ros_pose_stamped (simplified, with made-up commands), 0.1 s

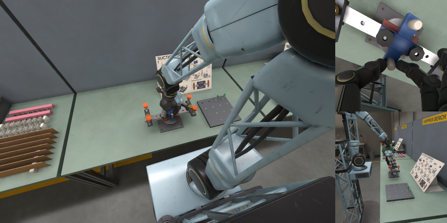R 405 36 151, 3 -7 -100, 39 -92 8, 16, tips 0 -21 175, 30 97 176, 0 19 178, -30 96 176. Base. Head -17 54. Camera 10 182 755, 56 -17 -81, -29 -96 0
pose: {position: {x: 0.4045, y: 0.0364, z: 0.1506}, orientation: {x: 0.979, y: 0.200, z: 0.006, w: 0.039}}
gripper: {position: 0.0162}
thumb: {thumb_x: 0.0000, thumb_y: -0.0205, thumb_z: 0.1750}
index: {index_x: 0.0303, index_y: 0.0967, index_z: 0.1758}
middle: {middle_x: 0.0000, middle_y: 0.0190, middle_z: 0.1776}
ring: {ring_x: -0.0303, ring_y: 0.0957, ring_z: 0.1760}
base: {forward: 0.0000, left: 0.0000, turn_left: 0.000}
head: {pan: -0.296, tilt: 0.941}

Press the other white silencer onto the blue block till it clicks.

gripper: {position: 0.0258}
thumb: {thumb_x: 0.0000, thumb_y: -0.0255, thumb_z: 0.1760}
index: {index_x: 0.0303, index_y: 0.1137, index_z: 0.1658}
middle: {middle_x: 0.0000, middle_y: 0.0239, middle_z: 0.1776}
ring: {ring_x: -0.0303, ring_y: 0.1177, ring_z: 0.1620}
base: {forward: -0.0001, left: 0.0001, turn_left: 0.000}
